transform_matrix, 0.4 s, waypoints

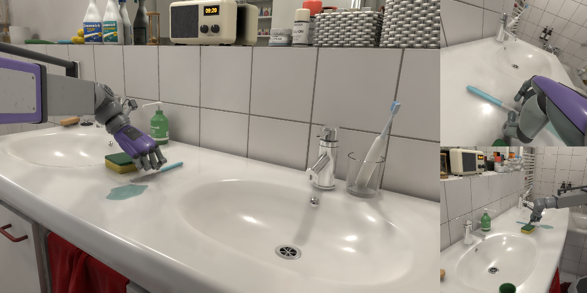R 327 614 856, 22 22 -95, 71 -71 0, 8, tips 17 29 104, 18 67 105, 6 36 87, -9 31 78, -19 32 71. Camera 371 -249 1162, 15 95 -27, 99 -15 3
matrix: 0.672 0.707 0.220 0.327 0.672 -0.707 0.222 0.614 0.312 -0.001 -0.950 0.856; gripper: 0.008; thumb: 0.017 0.029 0.104; index: 0.018 0.067 0.105; middle: 0.006 0.036 0.087; ring: -0.009 0.031 0.078; little: -0.019 0.032 0.071

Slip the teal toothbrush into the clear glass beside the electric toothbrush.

matrix: 0.672 0.707 0.219 0.327 0.672 -0.707 0.221 0.612 0.311 -0.001 -0.951 0.836; thumb: 0.017 0.029 0.103; ring: -0.009 0.032 0.078; little: -0.018 0.032 0.072
